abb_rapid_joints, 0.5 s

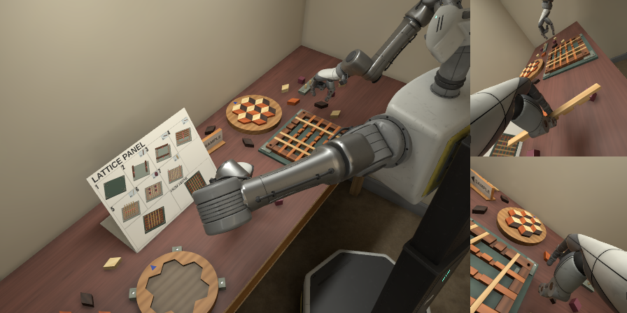R joints 88 63 -125 122 10 -42 112, 594 -194 923, 5 1 -100, 96 26 5, 25, tips 14 22 134, 17 79 135, 7 47 80, -11 43 71. L joints 29 98 -78 134 29 -10 32, 407 343 894, 3 -4 -100, -63 77 -6, 0, tips 17 -39 133, 18 -60 135, 7 -48 68, -11 -47 60. Torso joints 776. Base. Camera -297 893 1966, 57 -41 -71, -60 -80 -2
T_ROB_R: MoveAbsJ [88.1,62.9,-125.5,121.6,10.0,-42.0,111.9], vmax, fine, tool0;
T_ROB_R: g_MoveTo 24.7;
T_ROB_R: Set_thumb [13.9,22.1,134.0];
T_ROB_R: Set_index [16.6,79.3,135.4];
T_ROB_R: Set_middle [7.1,46.7,80.0];
T_ROB_R: Set_ring [-10.8,43.0,71.3];
T_ROB_L: MoveAbsJ [28.5,97.5,-78.2,134.0,29.1,-10.0,31.8], vmax, fine, tool0;
T_ROB_L: g_MoveTo 0.0;
T_ROB_L: Set_thumb [16.8,-39.2,133.2];
T_ROB_L: Set_index [17.5,-60.1,135.3];
T_ROB_L: Set_middle [7.3,-48.4,68.0];
T_ROB_L: Set_ring [-11.1,-47.0,60.2];
Set_torso [775.5];
Set_base [0.0,0.0,0.0];

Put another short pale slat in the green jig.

T_ROB_R: MoveAbsJ [88.2,62.7,-125.5,121.7,10.2,-42.2,111.9], vmax, fine, tool0;
T_ROB_R: Set_thumb [14.4,22.2,134.0];
T_ROB_R: Set_middle [7.1,46.6,79.4];
T_ROB_R: Set_ring [-10.8,43.0,71.4];
T_ROB_L: MoveAbsJ [28.6,97.6,-78.4,133.8,29.3,-9.6,31.6], vmax, fine, tool0;
T_ROB_L: Set_thumb [20.8,-79.2,112.2];
T_ROB_L: Set_index [27.5,-16.2,105.4];
T_ROB_L: Set_middle [7.2,-48.2,68.1];
T_ROB_L: Set_ring [-11.1,-46.4,60.1];
Set_base [10.8,-92.1,0.0];
